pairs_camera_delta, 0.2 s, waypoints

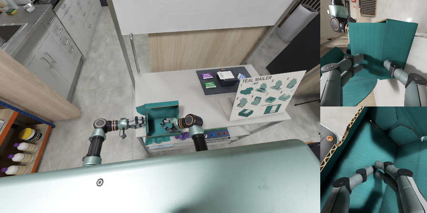R 28 130 769, -61 23 76, -48 -87 -13, 2, tips 0 -9 145, 12 10 147, -12 10 146. L -103 102 712, 96 -5 26, -20 51 83, 42, tips 0 30 145, 12 -29 146, -12 -30 146. Base. Head -7 60. Camera 755, 0 -50 -87

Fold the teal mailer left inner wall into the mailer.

R: position x=+0 y=+6 z=+6 rotation rx=-0.6 ry=+0.3 rz=-0.3 grip=+21 thumb thumb_x=+0 thumb_y=-21 thumb_z=+6 index index_x=+0 index_y=+0 index_z=+0 middle middle_x=+0 middle_y=+0 middle_z=+0 | L: position x=+5 y=-6 z=+0 rotation rx=-1.5 ry=-4.5 rz=+5.7 grip=+5 thumb thumb_x=+0 thumb_y=+3 thumb_z=+1 index index_x=+0 index_y=-4 index_z=+0 middle middle_x=+0 middle_y=-2 middle_z=+0
